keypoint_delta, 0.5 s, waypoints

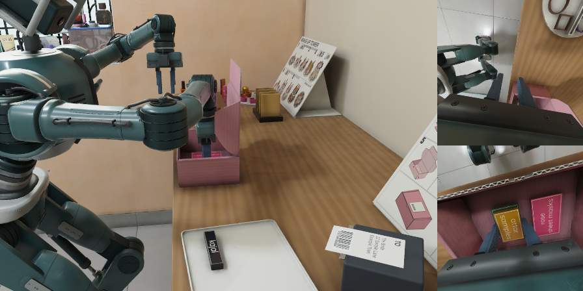R -44 429 984, 1 100 -1, -10 1 100, 45. L -179 290 1257, 0 98 -17, 100 0 1, 30. Base. Camera 1259, -1 36 93, 100 3 0

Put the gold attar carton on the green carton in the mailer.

R499500500501499486498500513 L500500500 B500500500
